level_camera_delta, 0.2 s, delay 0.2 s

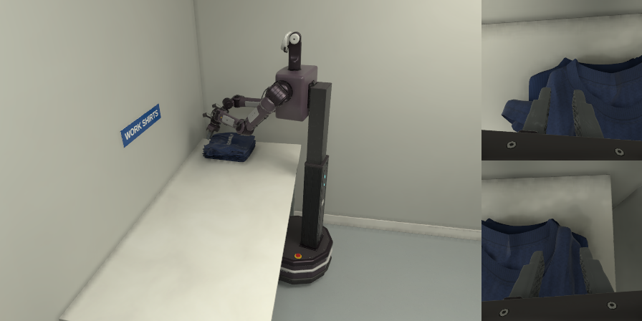R -213 957 2364, -42 91 8, 17 -1 98, 40. L -262 959 2189, -39 91 16, 39 0 92, 24. Base. Camera 1909, -2 47 88, 100 4 0

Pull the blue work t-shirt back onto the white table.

R493508501497499503500 L493508507500500500514 B500500500
